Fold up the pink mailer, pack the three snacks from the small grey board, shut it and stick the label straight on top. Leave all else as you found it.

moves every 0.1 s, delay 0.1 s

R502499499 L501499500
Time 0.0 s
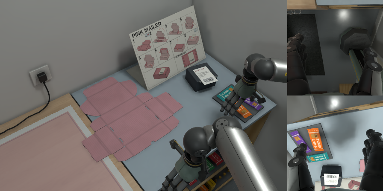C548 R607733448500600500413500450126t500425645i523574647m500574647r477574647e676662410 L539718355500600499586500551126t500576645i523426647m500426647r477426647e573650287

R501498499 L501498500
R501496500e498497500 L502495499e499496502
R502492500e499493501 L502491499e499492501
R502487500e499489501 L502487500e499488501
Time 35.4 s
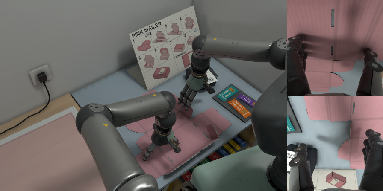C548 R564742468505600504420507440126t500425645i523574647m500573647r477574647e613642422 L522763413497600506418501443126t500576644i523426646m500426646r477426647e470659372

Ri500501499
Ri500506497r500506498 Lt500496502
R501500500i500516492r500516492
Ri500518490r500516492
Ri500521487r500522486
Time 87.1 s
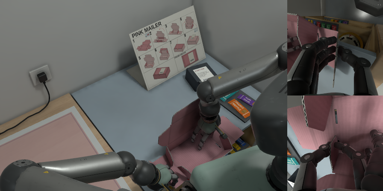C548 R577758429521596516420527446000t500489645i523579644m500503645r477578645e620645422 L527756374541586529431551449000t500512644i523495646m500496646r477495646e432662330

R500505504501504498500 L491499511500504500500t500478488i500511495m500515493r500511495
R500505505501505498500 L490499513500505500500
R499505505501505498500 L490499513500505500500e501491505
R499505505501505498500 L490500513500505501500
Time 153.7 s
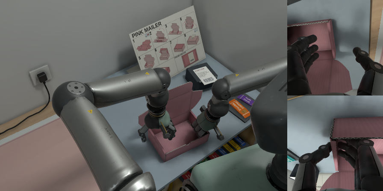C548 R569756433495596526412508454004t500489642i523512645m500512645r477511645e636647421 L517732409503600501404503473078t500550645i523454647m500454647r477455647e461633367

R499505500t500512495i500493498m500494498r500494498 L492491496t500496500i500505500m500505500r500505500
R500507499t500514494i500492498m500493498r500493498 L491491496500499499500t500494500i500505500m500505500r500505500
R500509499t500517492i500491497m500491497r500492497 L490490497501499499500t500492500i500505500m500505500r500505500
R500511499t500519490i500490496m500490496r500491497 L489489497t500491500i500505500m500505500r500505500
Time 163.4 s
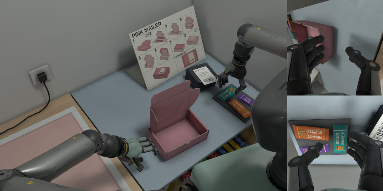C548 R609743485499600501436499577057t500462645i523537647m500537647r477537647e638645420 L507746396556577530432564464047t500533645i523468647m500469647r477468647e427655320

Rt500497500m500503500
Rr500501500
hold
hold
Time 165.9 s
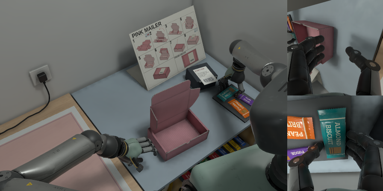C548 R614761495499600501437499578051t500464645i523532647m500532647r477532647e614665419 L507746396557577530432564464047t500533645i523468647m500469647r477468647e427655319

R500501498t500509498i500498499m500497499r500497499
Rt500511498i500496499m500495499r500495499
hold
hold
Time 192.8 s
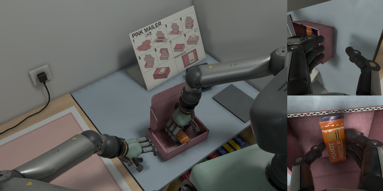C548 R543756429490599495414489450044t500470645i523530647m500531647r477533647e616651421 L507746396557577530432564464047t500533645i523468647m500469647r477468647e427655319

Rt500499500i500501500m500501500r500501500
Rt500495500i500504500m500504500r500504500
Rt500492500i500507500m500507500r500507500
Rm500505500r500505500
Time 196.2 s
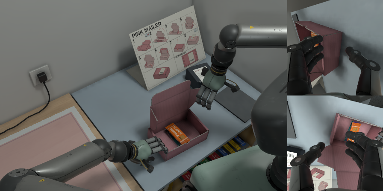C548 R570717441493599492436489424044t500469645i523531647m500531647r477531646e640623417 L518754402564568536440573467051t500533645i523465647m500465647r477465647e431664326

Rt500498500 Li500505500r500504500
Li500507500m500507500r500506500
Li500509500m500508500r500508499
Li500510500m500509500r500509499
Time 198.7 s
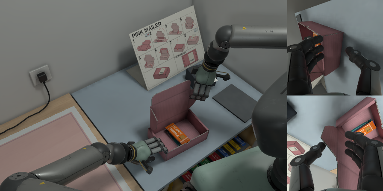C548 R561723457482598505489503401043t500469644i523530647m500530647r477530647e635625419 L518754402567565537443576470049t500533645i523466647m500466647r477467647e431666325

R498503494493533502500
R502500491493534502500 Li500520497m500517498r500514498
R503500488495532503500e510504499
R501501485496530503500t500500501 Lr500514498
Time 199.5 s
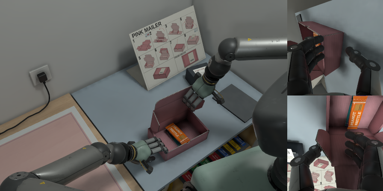C548 R558727445478597512424491435047t500465646i523530647m500530647r477530647e641632419 L518754402567564537443576470048t500533645i523467647m500468647r477468647e431666325

R476511489506488501500t500504499
R474510496505486499500t500505499 Li500520496m500516497
R476507504503487498500t500506499
R480506509501489498500t500506499
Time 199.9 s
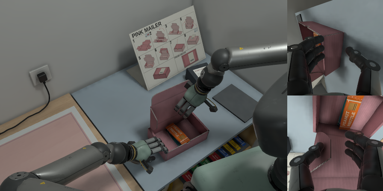C548 R548731441475595517436497423047t500466645i523530647m500530647r477530647e636635420 L518754402567564537443576470048t500533645i523468647m500468647r477469647e431666325

R483505512500491498500t500506499
R484504512500491498500 Lr500512498
R493501506501496499500e491496500
R511497494500505502500t500501500
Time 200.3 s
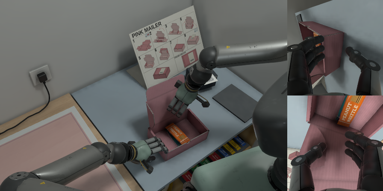C548 R541732445476596514446499416041t500471644i523530647m500530647r477530647e626635421 L519754402567564538443576470047t500533645i523468646m500468646r477469646e431666325

R525493488499512504500t500500501 Lr500511498
R532491492498515504500t500498501
R532489500496516502500t500497501
R530487510492515500500 Lm500515498
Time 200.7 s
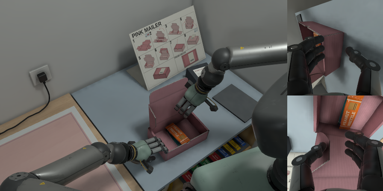C548 R551729441475595517432495427041t500471645i523530647m500530647r477530647e637634420 L519754402567565538443576470047t500533645i523468646m500468646r477469646e431666325

R523481512492511499500t500498500
R514472505t500498500e511483495 Lr500510498
R508466498e510478494
R506465496 Lr500510499
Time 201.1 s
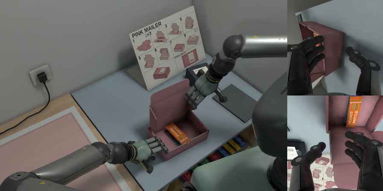C548 R560719444477596513423490437043t500469645i523530647m500530647r477530647e645630418 L519754402567564537443576470047t500533645i523468646m500468646r477469646e431666325

R505472497
R503487500
Lr500510499
Lr500509499
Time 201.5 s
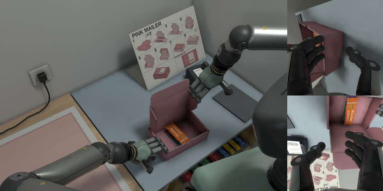C548 R561709443477597513423490437044t500469645i523530647m500530647r477530647e648624416 L518754402567565537443576470047t500533645i523468646m500468646r477469646e431666325

Lm500514498
hold
hold
R499502501
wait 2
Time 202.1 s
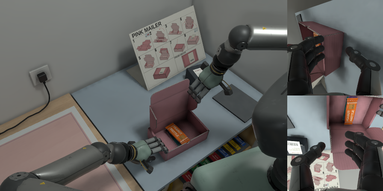C548 R561709443477597512423490437044t500469645i523530647m500530647r477530647e647624416 L518754402567565537443576470047t500533645i523468646m500468646r477469646e431666325

Lr500508499
hold
R499499501501498501500i500501500
R492497498507489502500
R485494496512479503500t500499500m500501500r500501500
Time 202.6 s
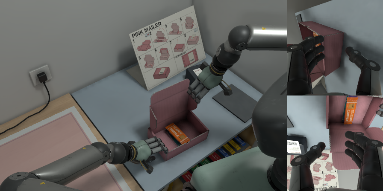C548 R560709443476596514425491434044t500469645i523530647m500530647r477530647e647624416 L518754402567565537443576469048t500533645i523468646m500468646r477468646e431666325

R482492495514475504500
R482492496515474504500i500501500
R483494497515474504500t500499500m500501500r500501500e507501498
R483494498515473504500t500499500i500501500r500501500e510500497 Lr500508500
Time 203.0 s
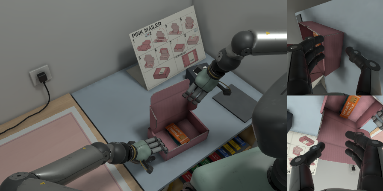C548 R552706441464590523455505411045t500468645i523531647m500531647r477531647e649624415 L518754402567565537443576469048t500533645i523468646m500468646r477468646e431666325

R483494500516473505500
R483495500515474505500t500499500i500501500m500501500r500501500
R484495501515474504500t500499500 Lr500508499
R483494502515474504500t500498500i500501500m500501500r500501500
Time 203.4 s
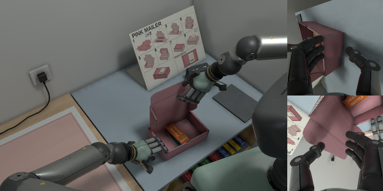C548 R544703440449582525492525403046t500467645i523531647m500531647r477531647e653626414 L518754402566565538443576469048t500533645i523467647m500468646r477468647e431666325

R483495504515474505500 Li500521496
R483495505515473505500i500501500m500501500r500501500e505505499
R484497505514475504500
R485501505513478504500
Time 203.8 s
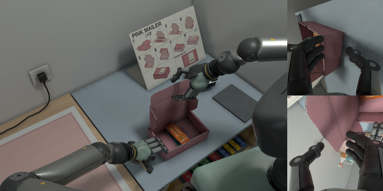C548 R536700442435573520527547416049t500466645i523532647m500532647r477532647e655629414 L518754402567565537443576469048t500533645i523467647m500468646r477468647e431666325

R490511504509484503500 Lr500507499
R495520503505491502500
R498522502504497502500
R499520503505499503500
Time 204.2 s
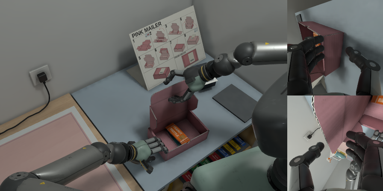C548 R532706443429568515541557429049t500466645i523532647m500532647r477532647e654633415 L518754402567565537443576469048t500533645i523467647m500468646r477468646e431666325

R498517504512500507500
R497514506520500512500 Li500522496
R498511505524500515500e514531494 Le505505509
R499508505524500515500
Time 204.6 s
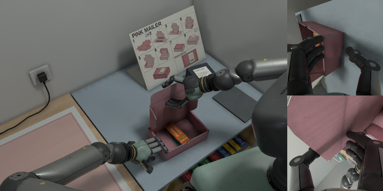C548 R530712445421554528533576444049t500465645i523533647m500533647r477532647e657642414 L518754402567565537443576469048t500533645i523467647m500468646r477468646e431666325

R500509503523500514500
R500511502523501514500
R502513501522501514500 Lr500507500
R503516499520500513500t500503499
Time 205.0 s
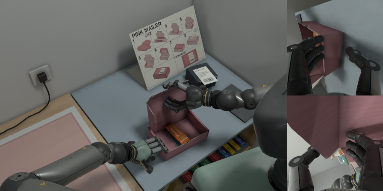C548 R530714445413526542516595473052t500463645i523532646m500533647r477533647e660656412 L518754402566565537443576469048t500533645i523467647m500468646r477468646e431666325

R504518497516500510500t500504499
R505520496512500508500t500505499i500505502 Li500522495
R506521494508500505500t500506499i500507502 Li500523495m500515498
R506519493t500504500i500500501m500499500r500499500
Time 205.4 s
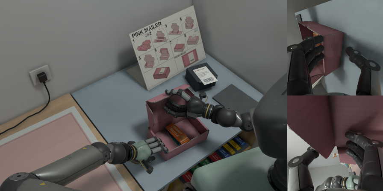C548 R532720443411505545503600495052t500462645i523530647m500533647r477533647e657671409 L518754402566565537443576469048t500533645i523467647m500468647r477468647e431666325

R507515491495500498500t500506499i500496499m500497499r500497499e502500499
R508512489487500493500t500507499i500494499m500496499r500496499 Lr500507499
R508511489484500491500t500504500i500503500m500501500r500501500
R508511489484500491500
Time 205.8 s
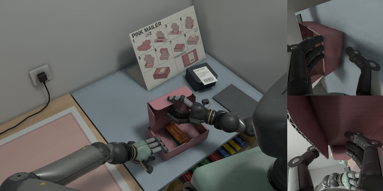C548 R535725438412514544509599485050t500462645i523528646m500530646r477530646e658671409 L518754402566565537443576469048t500533645i523467647m500468647r477468647e431666325

R505508493489500494500t500505500
R503502497494500496500i500502500
R503494495488499493500t500507499
R505484491480499488500t500507499
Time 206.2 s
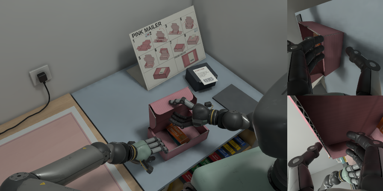C548 R536727435413528541516594471053t500462645i523533647m500532646r477532646e662666408 L518754402567565537443576469048t500533645i523467647m500468647r477468647e431666325

R505477492476501485500t500507499
R503474495476502484500t500506500e498448508 Li500524495m500515498
R503470499478502484500e489447509 Le504503509
R504466502480502485500e485450507
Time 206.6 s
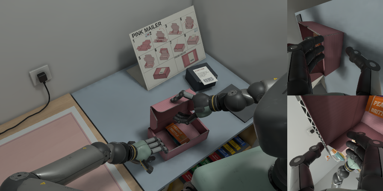C548 R538717431422556528532575442047t500468645i523533647m500532646r477532646e665648410 L518754402567565537443576469048t500533645i523467647m500468646r477468646e431666325

R505462503482501486500t500498500
R504460506484501488500t500496500
R499463512483501488500
R492469519481501488500t500498500i500499500
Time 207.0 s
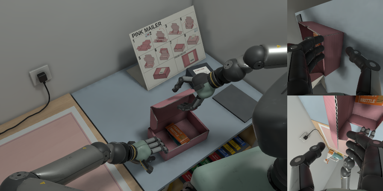C548 R540701433434574513543551425048t500467645i523533647m500532646r477532646e660629412 L518754402567565537443576469048t500533645i523467647m500468646r477468646e431666325

R484484528480500488500
R481501532482500489500 Li500524494r500506500
R487505522489500493500
R496502508
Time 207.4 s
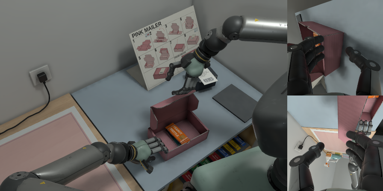C548 R533697444447584491549522415049t500466645i523532647m500532646r477532646e642621417 L518754402567565537443576469048t500533645i523467647m500468646r477468646e431666325

hold
hold
R501500501 Li500525494
hold
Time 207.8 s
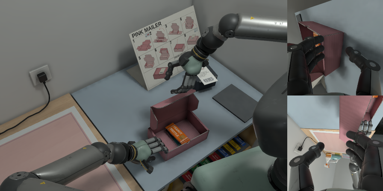C548 R533697444447585491549521415049t500466645i523532647m500532646r477532646e638621417 L518754402566565538443576469048t500533645i523467646m500468646r477468647e431666325

hold
R500500501
hold
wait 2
R499515499497501497500t500501500i500499500m500499500r500499500e489501502
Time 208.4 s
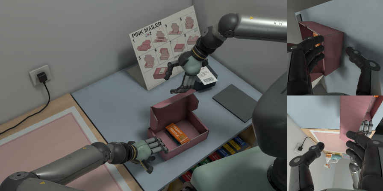C548 R533697445447585491549521415049t500466645i523532647m500532646r477532646e638621417 L518754402567565537443576469048t500533645i523467646m500468646r477468647e431666325

R497530496494501494500t500505500i500497500m500498500r500498500
R496534492493500493500t500500501i500499500m500500501r500500501
R497531490493500494500t500505500i500497500m500497500r500497500
R499525489490500492500t500510498i500495499m500494499r500494499
